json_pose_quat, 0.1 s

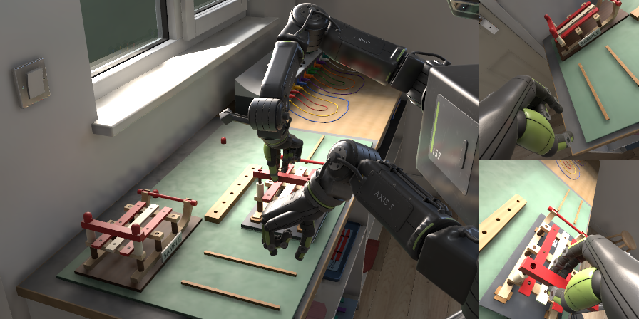R 394 -229 148, 0 0 -100, -51 -86 0, 13, tips 14 32 124, 24 60 125, 6 60 125, -10 43 56, -22 42 51. L 442 119 186, 0 0 -100, -91 41 0, 17, tips 15 -24 124, 15 -70 126, 6 -44 74, -10 -40 66, -21 -40 59. Base. Camera 602 870 763, -10 -88 -46, -99 12 -2
{"right": {"position": [0.394, -0.229, 0.148], "rotation": [0.002, 0.965, -0.264, -0.002], "gripper": 0.013, "thumb": [0.014, 0.032, 0.124], "index": [0.024, 0.060, 0.125], "middle": [0.006, 0.060, 0.125], "ring": [-0.010, 0.043, 0.056], "little": [-0.022, 0.042, 0.051]}, "left": {"position": [0.442, 0.119, 0.186], "rotation": [0.001, 0.541, -0.841, -0.001], "gripper": 0.017, "thumb": [0.015, -0.024, 0.124], "index": [0.015, -0.070, 0.126], "middle": [0.006, -0.044, 0.074], "ring": [-0.010, -0.040, 0.066], "little": [-0.021, -0.040, 0.059]}, "base": [0.000, 0.000, 0.000]}

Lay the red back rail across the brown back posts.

{"right": {"position": [0.394, -0.228, 0.139], "rotation": [0.004, 0.964, -0.266, -0.002], "gripper": 0.000, "thumb": [0.017, 0.049, 0.119], "index": [0.022, 0.051, 0.122], "middle": [0.005, 0.053, 0.122], "ring": [-0.010, 0.044, 0.056], "little": [-0.021, 0.042, 0.051]}, "left": {"rotation": [0.001, 0.541, -0.841, -0.002], "gripper": 0.018, "thumb": [0.015, -0.024, 0.125], "index": [0.015, -0.069, 0.126], "ring": [-0.010, -0.041, 0.066]}}
